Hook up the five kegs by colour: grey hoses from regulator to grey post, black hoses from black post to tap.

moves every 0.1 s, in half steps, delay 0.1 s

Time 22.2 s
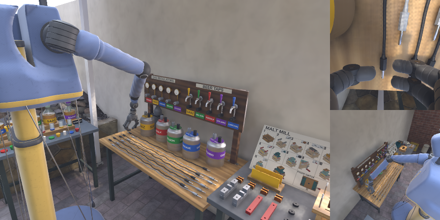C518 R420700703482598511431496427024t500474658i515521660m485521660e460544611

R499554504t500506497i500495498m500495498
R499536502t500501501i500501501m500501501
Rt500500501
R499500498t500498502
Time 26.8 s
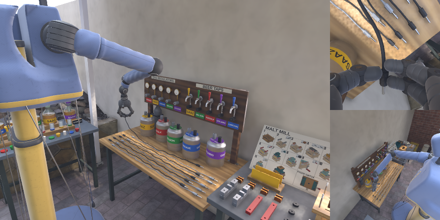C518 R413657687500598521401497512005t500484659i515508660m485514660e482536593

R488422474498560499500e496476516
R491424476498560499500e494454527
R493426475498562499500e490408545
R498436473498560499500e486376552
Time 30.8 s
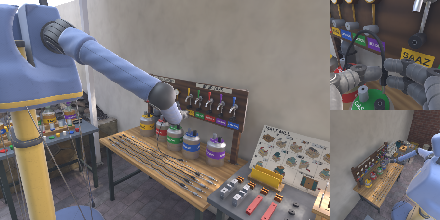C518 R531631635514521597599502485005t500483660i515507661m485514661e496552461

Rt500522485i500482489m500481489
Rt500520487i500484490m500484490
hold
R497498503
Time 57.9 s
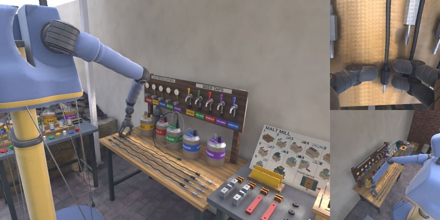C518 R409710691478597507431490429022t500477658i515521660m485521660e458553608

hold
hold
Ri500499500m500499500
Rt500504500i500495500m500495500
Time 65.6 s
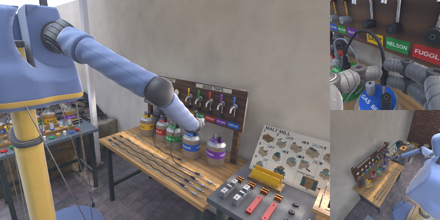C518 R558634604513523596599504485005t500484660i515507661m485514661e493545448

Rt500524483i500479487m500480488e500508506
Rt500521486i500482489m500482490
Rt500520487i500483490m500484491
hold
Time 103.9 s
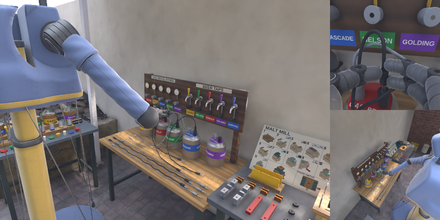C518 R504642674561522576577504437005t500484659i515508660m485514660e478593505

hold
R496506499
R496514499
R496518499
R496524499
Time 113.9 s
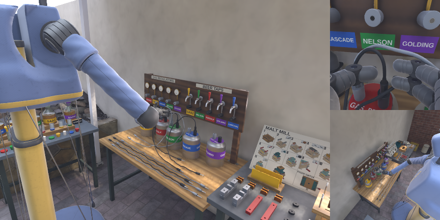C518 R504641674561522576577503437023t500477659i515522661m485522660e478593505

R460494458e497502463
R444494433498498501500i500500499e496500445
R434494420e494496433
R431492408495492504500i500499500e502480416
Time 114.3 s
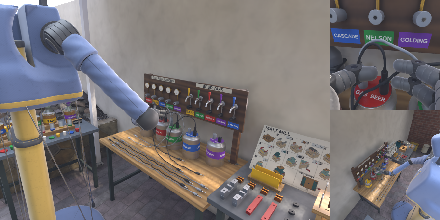C518 R497641666561523576578503437023t500477659i515522660m485521660e477593497

R434494399488486508500e518456394
R442494390483480512500e515444368
R449494392479474513500e496444349
R460496393475470514500e486434343
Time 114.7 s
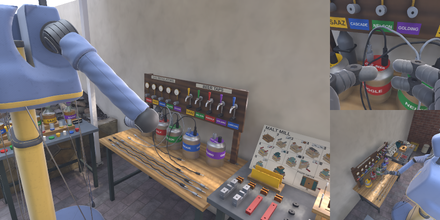C518 R483640643552533579583503444023t500477659i515522660m485521660e479586475

R477502396473470514500e494418362
R494508395472468512500e518390386
R519518390468464512500e540364411
R544524389464464513500e545360434
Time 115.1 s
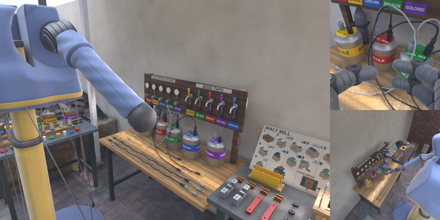C518 R477641620531552580593502463023t500477659i515522660m485521660e478570446

R563532391462464512500e539378455
R576534398462466507500e530408474
R580534405464468505500e524434491
R585534408466468504500e525450505
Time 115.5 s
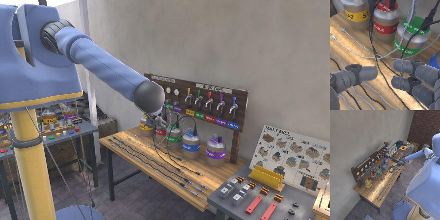C518 R489649596508572568599501487023t500477659i515521660m485521660e485545435

R586536411465468502500
R584536412464468498500
R586536411463468496500
R584536412465470496500
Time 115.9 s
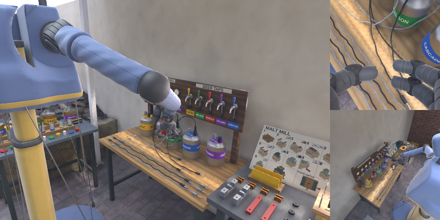C518 R507658576493587549599501511023t500477659i515521660m485521660e489537437

R584536412466470491500e528496544
R583536415466470489500e530496550
R584536412465470488500
R580536413467470487500
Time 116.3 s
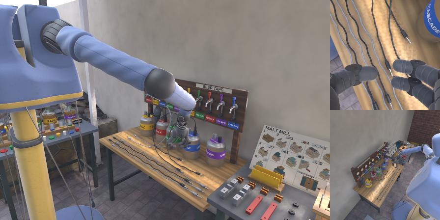C518 R525667556490596525594501534023t500477659i515521660m485521660e495536445

R580536411468470485500
R580536413470470482500
R580538411471468481500e515508535
R578544412471470480500e512510534
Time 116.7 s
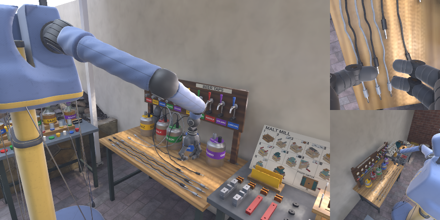C518 R543676536497600502584501554023t500477659i515521660m485521660e498537452

R571556422475474480500e505522532
R558570435480478481500e501532531
R536572460488486487500
R514564485494494493500
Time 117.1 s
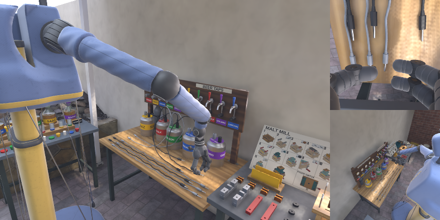C518 R559690518511598486571502570023t500477659i515521660m485521660e499540457

R503534495
R498508499
hold
R498496501
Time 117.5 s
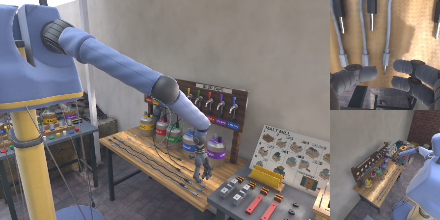C518 R562699516513598484570503572023t500477659i515521660m485521660e499545461

hold
hold
hold
R500496500
hold
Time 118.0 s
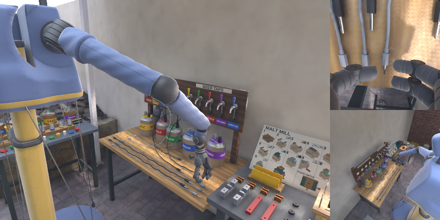C518 R562699516514598484570502572023t500477659i515521660m485521660e499546461

R498496501
hold
hold
R497518503
R496540507502504499500
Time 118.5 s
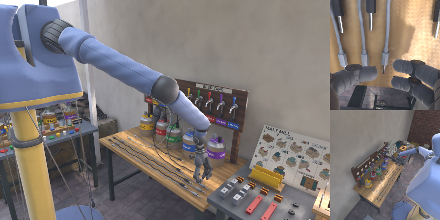C518 R562699516514598484570502572023t500477659i515521660m485521660e499546461

R500540513
R507530515501504498500
R516512520499502498500
R518500524
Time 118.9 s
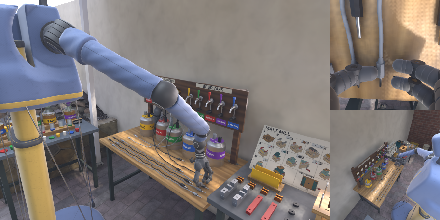C518 R563708519514598484572501570023t500477659i515521660m485521660e498552467

R501496518505500494500
R482500510508500491500
R482502501
R492506500e500502506
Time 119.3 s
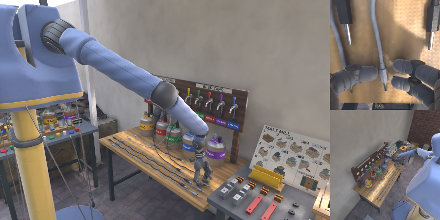C518 R563709522517598487572497570023t500477659i515521660m485521660e498553467

hold
hold
hold
R498496499
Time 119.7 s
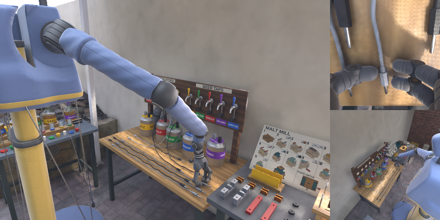C518 R563710523517598487571497570023t500477659i515521660m485521660e498552467

hold
R498496499
R498496499
hold
Ri500501500
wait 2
Rt500505500i500495500m500496501
hold
R496494499t500505500i500495500m500495500
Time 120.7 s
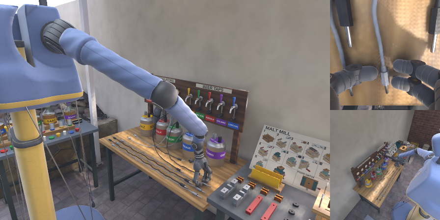C518 R563710522517598487572497570022t500477659i515521660m485521660e498552467

Rt500504500i500495500m500495500
R498496501i500495500m500495500
Rt500503500i500495500m500495500
Rt500498500i500495500m500500499
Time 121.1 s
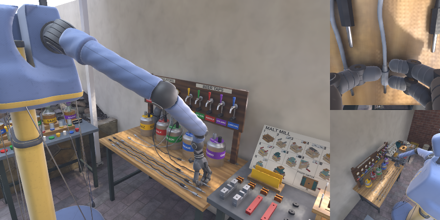C518 R563710522517598487572497570010t500483659i515515660m485516661e498552467

Ri500495500m500501499
Ri500495500
Ri500495500
Rt500505498i500497498m500497499
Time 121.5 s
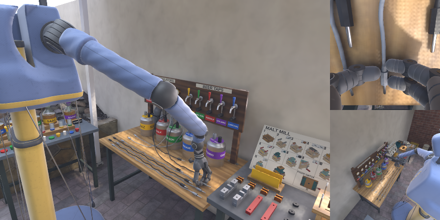C518 R563710522517598487572497570010t500481659i515509660m485515660e498552467

Rt500514493i500491494m500490495
Rt500519489i500487491m500485492
Rt500518489
Rt500520487i500484490m500484492
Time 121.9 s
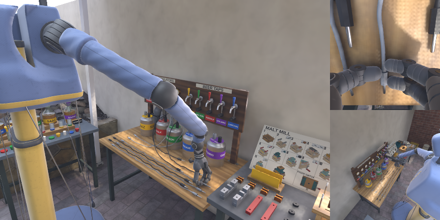C518 R563710522517598487572497570006t500483659i515508660m485514659e498552467

hold
Rt500523485i500482489m500482491
Rt500524483i500481488m500480490
Ri500481487
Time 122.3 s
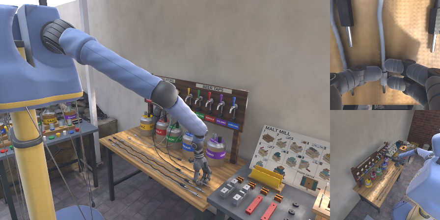C518 R563709522517598487572497570006t500483659i515508660m485514659e498552467

Rt500525482i500480487
R498500499
R498482499502500499500
R498450501
R497416505502504501500t500526481m500480489
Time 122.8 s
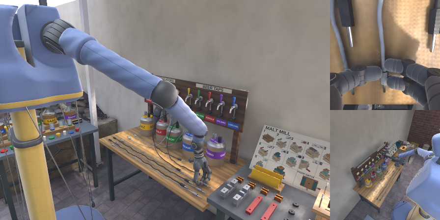C518 R563708522518598487571496570005t500483660i515507661m485513659e498551466

R491394513506510507500t500521484i500479487m500490496
R485394525514522512500m500491496e507458475
R481410541522534518500t500522484e506470486
R480426550527542521500i500478487m500491495e500482485
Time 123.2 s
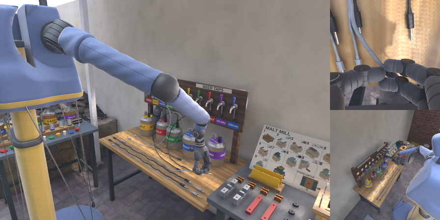C518 R561688525513599492577495563000t500489658i515507660m485500655e499541457

R478434551529544520500e496488480
R478434551533544519500t500522483i500477486m500490494
R476434551536546516500
R473434550537546512500
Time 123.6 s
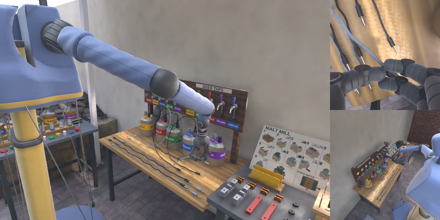C518 R557673537499599511594497534000t500490659i515507661m485500655e497537450

R471436550536544508500t500523483
R471436550539544505500
R471436550540544502500
R472436552540544501500t500523482m500490493
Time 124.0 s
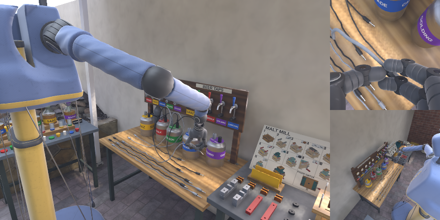C518 R551659548502593537600498500000t500490659i515507661m485500656e491532436

R470436553539542497500
R470438553539544492500
R469438555540544488500e473482460
R467442556538542487500
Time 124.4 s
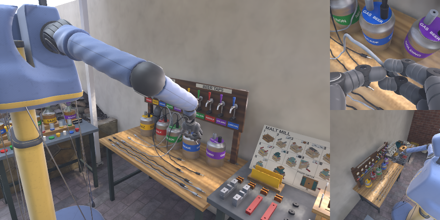C518 R546646560520579558594500466000t500491659i515507661m485500656e483528424

R465446558537544483500
R465456563535544479500
R464464567533544478500t500521484i500478487m500491494
R465474565529540477500t500519485i500480488m500492495
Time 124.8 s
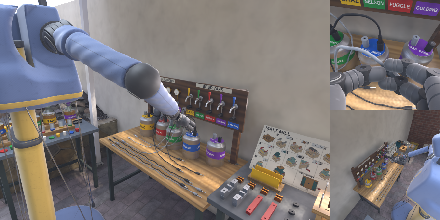C518 R540634573549559564579502439000t500491659i515507661m485500656e480531421

R471488557523534479500t500517487i500481489m500494496
R474498552519530480500t500515489i500483491m500496497
R479502554517530480500t500513491i500485492m500497498e482630580
R492508565515528481500t500511492i500487493m500499499e489624602
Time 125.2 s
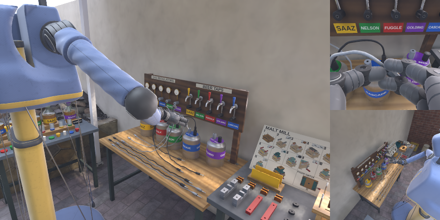C518 R535630586571540557561504421000t500490659i515507661m485500656e477555431

R509512572511524482500t500509494i500489495m500501500
R519514578510520484500t500507495i500490496m500502501
R536514579507516488500e491580603
R550514577e504550591
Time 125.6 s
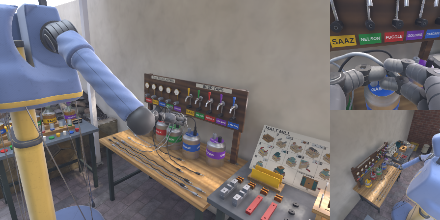C518 R538632601584526547548505412000t500490660i515507662m485502657e474579453

R551512564501504498500t500509494i500489495m500499500e508526567
R540510542e509510543
R520502523
Rt500510493i500488494m500498499
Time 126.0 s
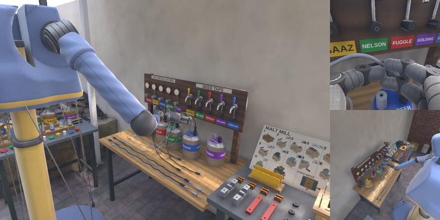C518 R549635615587523544544505410000t500490660i515507662m485502657e476587469

hold
Rt500511492i500488493m500497499
hold
Rt500512491i500487492m500497498
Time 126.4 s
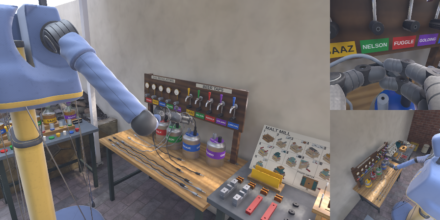C518 R549635616587523544544505410000t500490660i515507662m485502657e476587470

R497498503
hold
Rt500514491i500486492m500496498
hold
